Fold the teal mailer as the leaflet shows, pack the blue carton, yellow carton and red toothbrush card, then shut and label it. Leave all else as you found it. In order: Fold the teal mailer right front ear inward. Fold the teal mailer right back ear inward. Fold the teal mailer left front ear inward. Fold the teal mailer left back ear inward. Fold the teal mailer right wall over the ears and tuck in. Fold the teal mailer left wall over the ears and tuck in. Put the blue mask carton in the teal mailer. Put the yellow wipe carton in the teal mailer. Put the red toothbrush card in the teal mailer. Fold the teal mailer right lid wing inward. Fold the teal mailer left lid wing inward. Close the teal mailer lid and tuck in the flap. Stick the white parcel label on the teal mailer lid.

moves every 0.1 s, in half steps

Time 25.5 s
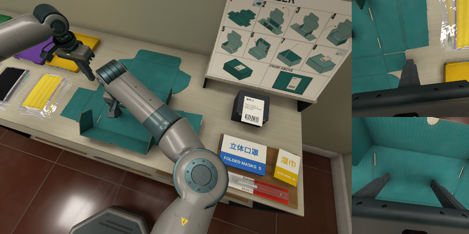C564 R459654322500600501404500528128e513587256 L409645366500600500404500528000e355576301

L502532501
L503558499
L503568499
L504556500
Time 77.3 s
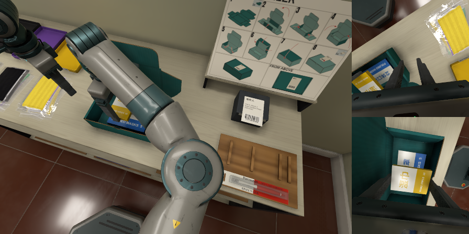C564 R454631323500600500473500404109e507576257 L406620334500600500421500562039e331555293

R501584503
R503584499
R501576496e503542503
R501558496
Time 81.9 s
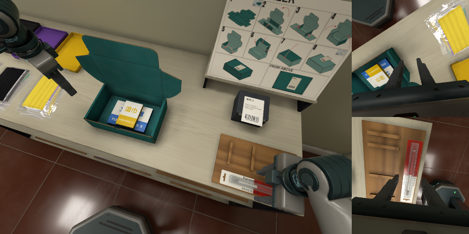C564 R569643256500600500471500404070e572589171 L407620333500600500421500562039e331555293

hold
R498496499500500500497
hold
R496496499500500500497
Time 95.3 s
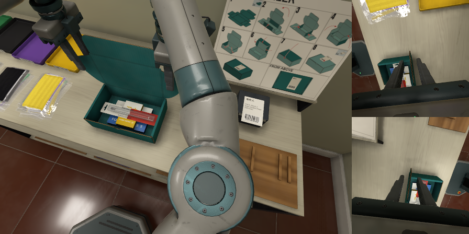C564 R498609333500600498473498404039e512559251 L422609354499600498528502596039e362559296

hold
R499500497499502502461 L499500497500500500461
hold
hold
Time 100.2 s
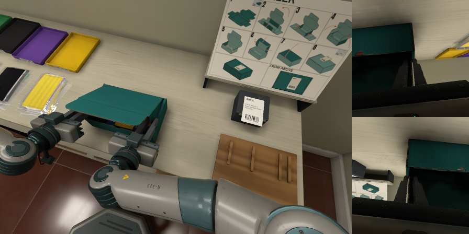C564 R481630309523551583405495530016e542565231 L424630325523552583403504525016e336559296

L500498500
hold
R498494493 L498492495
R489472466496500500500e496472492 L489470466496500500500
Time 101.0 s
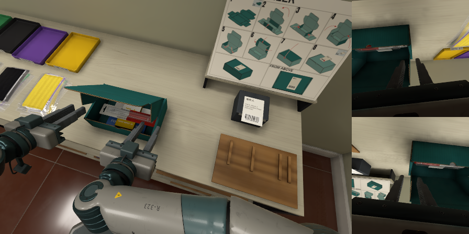C564 R482621297521556580404496528041e544557225 L417621315525557578404508525033e329552291

R539482482480464490513 L461472490457508473503e349506452
R534498506475450486500 L479480499449508466500
R528504517472440483513 L491482501446510463503
R522506521470434482500e536486420 L498480499441510459500
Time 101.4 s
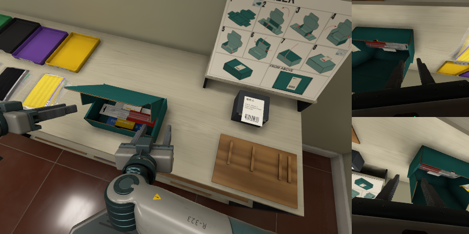C564 R486620298508564576400505506067e554555209 L414618315537569562407527524039e307553284

R521506523468430482512 L501480498438512455503
R519504522470430482500e505466457 L503476499436512453500
R519502522472432483511e493464478 L503474499438510454503
R519502522474436484500e489476500 L503472499438510454500
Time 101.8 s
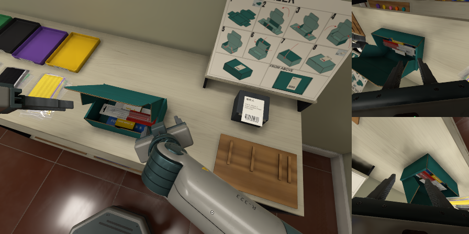C564 R490622302487578561408513464090e556551200 L414615315559575531420558513045e292561278

R518504522474436484508e493508523 L503470499438510454503
R515508523472434483500e491530546 L502468501437510451500
R509514522470432482500 L502466501435512450503
R499520525468428482500 L501464503433512450500
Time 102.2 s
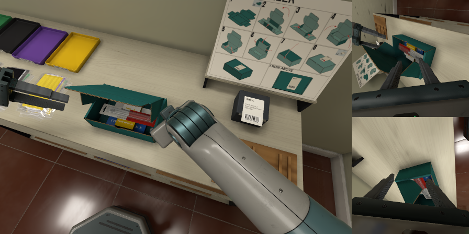C564 R493624305478587545424513436098e555553205 L414612315575566506435575496051e285572277

R489524530466424481500 L500460500432512449503
R480528535466424481500 L497458501432512449500
R473532537466424481503e412526632 L497458501432512449503
R476526530473440486500e419520609 L497458503431512451500e523616519
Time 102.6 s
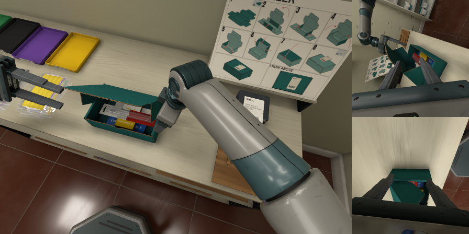C564 R491628311475595517457505410101e546557222 L414606316589541481455584470057e285586278

R483516517485462490500 L497456503431514451503e530636518
L494458504433514451500e539642517
L494458504436512453500e543646510
L493464502444510460500e545638504
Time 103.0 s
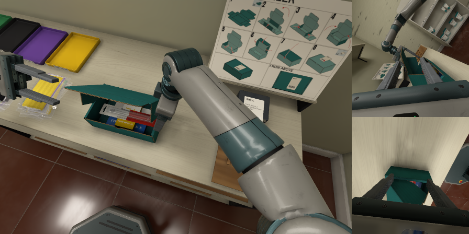C564 R489630313477597507472500404101e539558230 L413599317594507466474577442060e289606281

L495478502461508473500e535606498
L496488499e527564502
hold
R501498498
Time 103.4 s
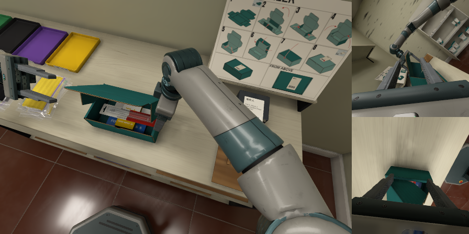C564 R489630313477597507473500404101e539558231 L412597318593490464480570431060e293619280

hold
hold
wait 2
R503500499 L503498497
R504500500
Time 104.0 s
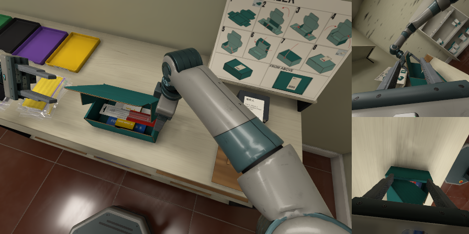C564 R489630314477597507473500404101e539558231 L412597317593490463480569431060e293619280

hold
L503498499
hold
hold
R496508500 L529488502493500502497e530512516
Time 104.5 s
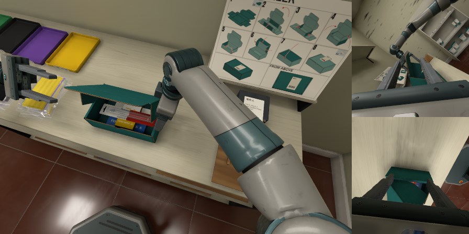C564 R489631314477597507473500404101e539558231 L413597318593490463480569431060e293619281

R490520503 L558480505486500503490e553524524
R490530503 L582480498486500503500e571540528
R493534502 L585486489e571548522
R496534499 L562492487e556538517
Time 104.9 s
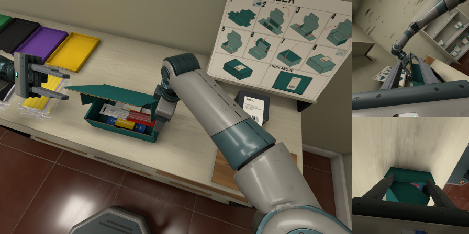C564 R488635315477597507472500404101e538560232 L424595318593489464479564426050e302624284

R496530499 Le531524507
R499524497 L513496494500498500500
hold
hold
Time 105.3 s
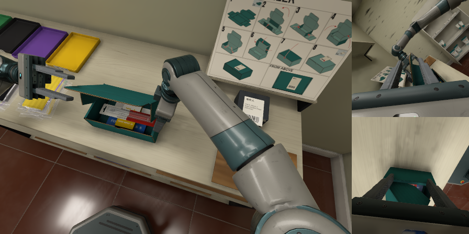C564 R488636315476597507472500404101e539561232 L427594317593489464479564426050e305627285

L502500501500500500460
L500498500500500500460
L500498500500500500460
L500498500500500500487
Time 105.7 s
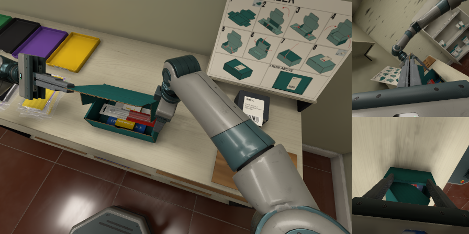C564 R488636315476597507472500404101e539561232 L427594317593489464479564426002e305627285

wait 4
L499498502
hold
hold
hold
L496508494521500495500e514524497
L494516487540500489500e527550491
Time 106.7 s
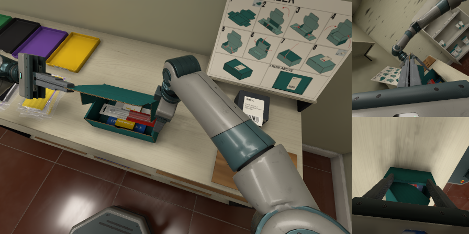C564 R488636315475597507472500404101e539562232 L427594317593489464479566427002e306627285

L494524483558500483500e536562490
L494528483565500481500e532556488
L495530485567500480500
L494532487567500480500
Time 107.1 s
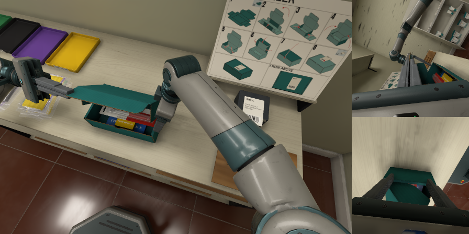C564 R488636315475597507472500404101e539561232 L426598314592493462486586451002e310636283

L495532490569500481500
L496534492569500481500
L497534497570500479500
L498534499570500479500
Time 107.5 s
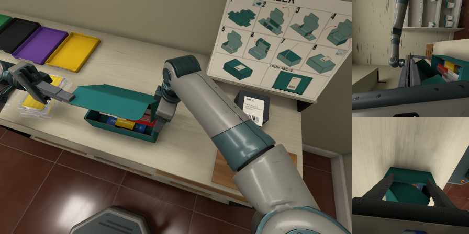C564 R488636315475597507472500404101e539561232 L426603312592498460496599486002e312640282

L499534502569500481500
L499534504569500481500e514518497
L500534506569500481500e514516497
L501534509569500481500e514516497
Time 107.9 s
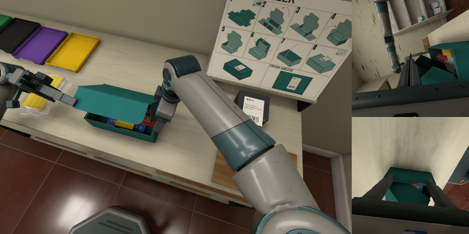C564 R488636315475597507472500404101e539561232 L426608312592503460506597522002e314644281

L502532511569500481500
L503530514569500481500
L503528516569500481500
L503526516565500481500
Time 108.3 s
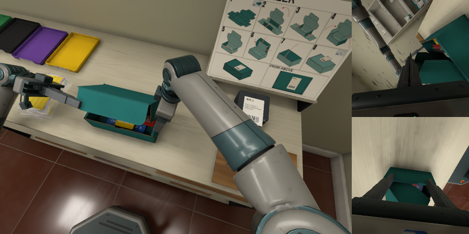C564 R488636315475597507472500404101e539561232 L426613314592508462516581556002e317646280

L502518511548500486500
hold
hold
hold
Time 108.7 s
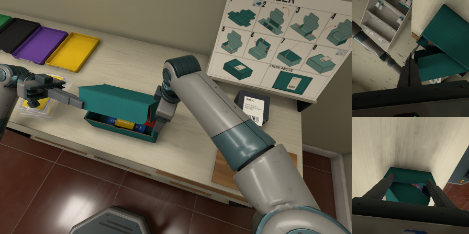C564 R488636315475597507472500404101e539561232 L427615315593510464520568571002e319648280

hold
hold
L498500499501500498510
L498500499501500498508
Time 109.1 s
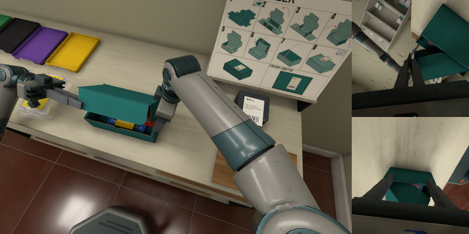C564 R488636315475597507472500404101e539561232 L426615315593510464520567571012e319648280

hold
hold
L494500504
L462500511497500503500
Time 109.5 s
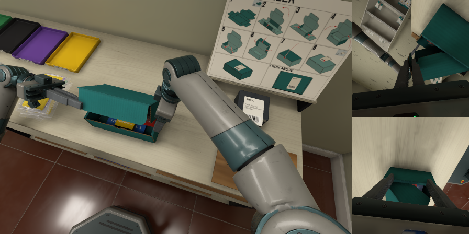C564 R488636315475597507472500404101e539561232 L426615315593510464521567571010e319648280

L429496518498500506508
L423484516509500516500
L443472504526502527512
L467456492544504538500
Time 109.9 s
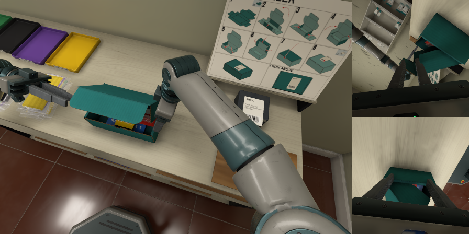C564 R488636315476597507472500404101e539561232 L416613317591520465515564576029e312643280

L484448486554506544511
L490442486559504548500
L492442486563504549509
L494442487563504549500
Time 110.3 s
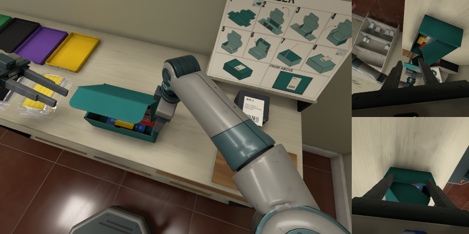C564 R488636315475597507472500404101e539561232 L414604315581552474504539592049e310625288

L500444489561504548507
L512448490561504548500
L529456490563504549500
L557468489563506549500
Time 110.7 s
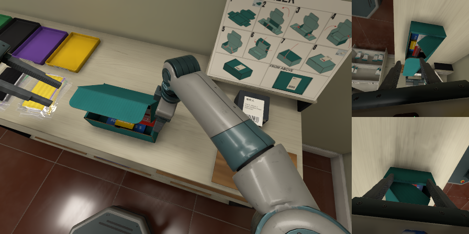C564 R488636315476597507472500404101e539561232 L415597314566575491501511599056e316606295

Re498510506 L583478490563506549500e596374536
L602486491563506549500e609362528
L610490492564504547500e611350516
L612492491564504547500e623344503
